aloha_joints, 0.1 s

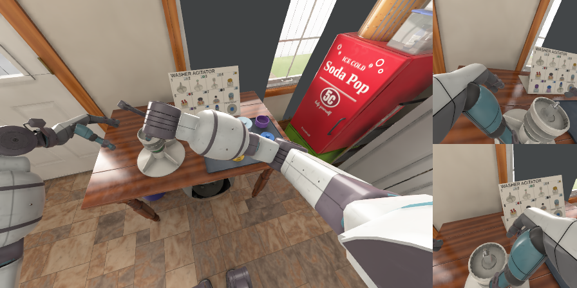R joints 73 21 -58 122 11 -100 109, 684 84 982, 31 48 -82, 83 -55 0, 67, tips 21 -2 153, 21 116 155, 8 54 93. L joints 43 37 0 108 68 -71 32, 723 268 959, 0 -70 -71, -100 -1 0, 119, tips 21 14 152, 30 -130 154, 6 -130 154. Torso joints 452. Base. Head -17 51. Camera 203 -21 1402, 60 -19 -78, -30 -95 0
[0.754, 0.641, -0.003, 1.879, 1.182, -1.246, 0.550, 1.00, 0.021, 0.014, 0.152, 0.030, -0.130, 0.154, 0.006, -0.130, 0.154, 1.266, 0.375, -1.011, 2.129, 0.188, -1.741, 1.905, 0.56, 0.021, -0.002, 0.153, 0.021, 0.116, 0.155, 0.008, 0.054, 0.093, 0.452, 0.000, 0.000, 0.000, -0.303, 0.895]

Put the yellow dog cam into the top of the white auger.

[0.753, 0.641, -0.004, 1.878, 1.181, -1.245, 0.549, 1.00, 0.021, 0.014, 0.152, 0.030, -0.130, 0.154, 0.006, -0.130, 0.154, 1.216, 0.484, -0.984, 2.219, 0.207, -1.708, 1.924, 0.44, 0.022, 0.009, 0.153, 0.021, 0.105, 0.155, 0.008, 0.054, 0.093, 0.453, 0.000, 0.000, 0.000, -0.302, 0.895]
